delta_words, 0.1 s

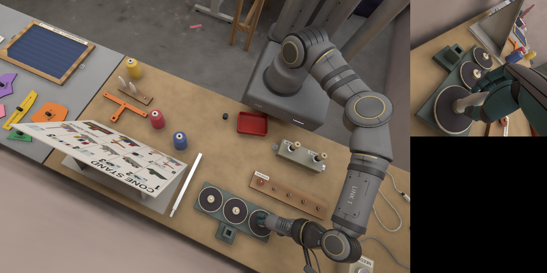R 224 681 -27, 0 100 -1, -88 0 47, 22, tips 11 22 104, 18 57 106, 4 56 105. Base. Camera 761, 5 93 36, 100 -5 0

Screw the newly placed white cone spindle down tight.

R right 1 up 1 away 1 ccw 26 open 3t501499500i500502500m500502501 B500500500
